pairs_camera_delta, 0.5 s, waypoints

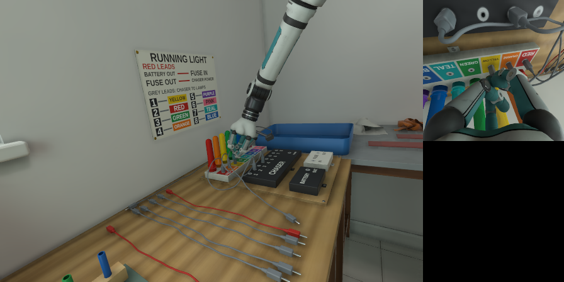R 91 57 771, -30 92 25, -95 -30 -5, 19, tips 0 29 99, 10 2 145, 11 -8 118, 0 -10 116, -8 3 144. Base. Camera 319, -13 -96 -24

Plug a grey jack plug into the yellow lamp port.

position x=+2 y=-1 z=-2 rotation rx=-0.2 ry=+0.0 rz=-0.4 grip=+1 thumb thumb_x=+0 thumb_y=-1 thumb_z=+1 index index_x=-11 index_y=-2 index_z=-5 middle middle_x=-4 middle_y=-1 middle_z=-1 ring ring_x=+9 ring_y=-2 ring_z=-11 little little_x=+9 little_y=-5 little_z=-3 | base forward=+0 left=+0 turn_left=+0.0
